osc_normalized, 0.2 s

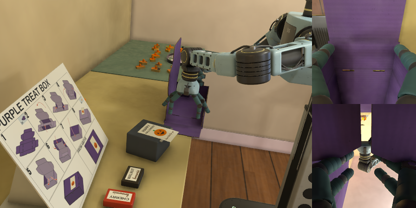R 458 -97 945, 2 100 -1, -100 2 1, 29, tips 18 -23 131, 19 22 131, -19 26 131, -19 -26 131. L 460 172 908, 0 0 -100, 100 -1 0, 93, tips 19 55 132, 19 -54 133, -19 -88 118, -19 87 119. Base. Camera 409 1276 1406, 14 -91 -40, -98 -19 8

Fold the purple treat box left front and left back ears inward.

[0.000, 0.000, 0.000, 0.000, 0.000, 0.000, 0.36, 0.000, 0.000, 0.000, 0.000, 0.000, 0.000, 0.000, 0.000, 0.000, 0.000, 0.000, 0.000, -0.003, 0.003, 0.009, 0.000, 0.000, 0.000, -0.53, 0.000, -0.019, 0.006, 0.000, 0.041, 0.015, 0.000, 0.024, 0.020, 0.000, -0.022, 0.018, 0.000, 0.000, 0.000]
